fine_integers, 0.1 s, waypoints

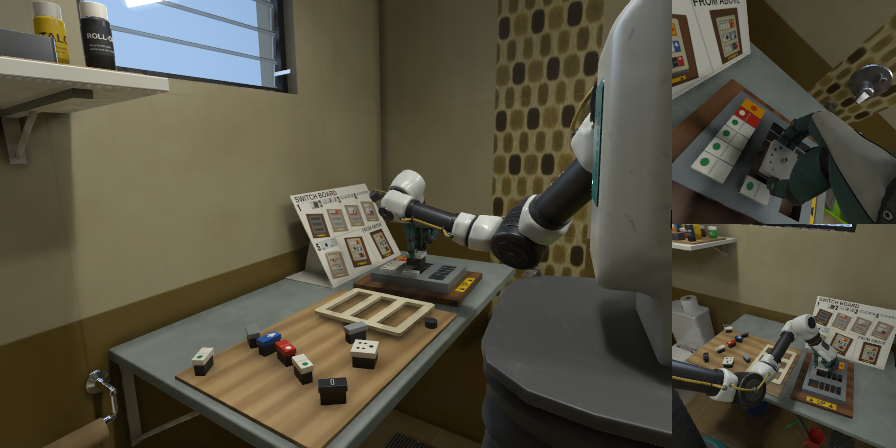R 453 -607 100, 1 0 -100, -5 -100 0, 41, tips 15 18 124, 24 73 125, 6 74 125, -10 42 56, -22 41 51. Base. Camera 102 443 393, 49 -85 -18, -87 -50 -4
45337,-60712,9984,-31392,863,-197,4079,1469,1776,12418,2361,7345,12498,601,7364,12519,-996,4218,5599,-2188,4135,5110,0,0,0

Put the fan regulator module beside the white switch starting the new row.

45312,-60746,8673,-31361,811,-8,2616,1689,4200,11837,2252,6080,12225,546,6095,12131,-1011,4212,5607,-2176,4205,5117,11,9,-3
